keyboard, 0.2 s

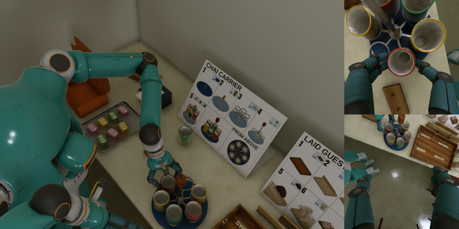R -136 785 317, 36 91 22, 85 -22 -48, 126, tips 0 -75 146, 12 74 147, -12 74 147. L -5 1074 586, 25 94 -22, -92 16 -36, 54, tips 0 36 145, 12 -36 147, -12 -34 147. Base. Camera 1894, 1 76 65, 100 -1 0

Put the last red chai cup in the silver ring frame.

L> d1 r7 w6 i1 e3 l1 z22 thumb 0 10 0 index 0 -10 0 middle 0 -11 0
